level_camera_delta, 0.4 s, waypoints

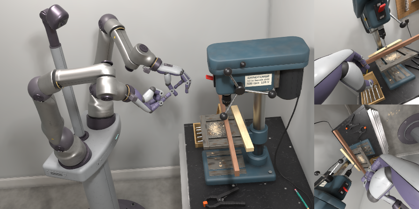R -53 837 1289, 88 -5 48, 4 100 4, 0, tips 24 48 88, 22 51 137, 5 37 99, -11 31 89. L -2 984 1530, 22 95 -21, -98 22 -1, 34, tips 16 -30 137, 25 -81 137, 6 -81 138, -11 -34 114. Camera 1330, -6 56 82, 99 11 0

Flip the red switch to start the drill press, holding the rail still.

R498500498500500500500t500500500i500500500m500500500r500500500 L496500502500500501500t500500500i500500500r500500500
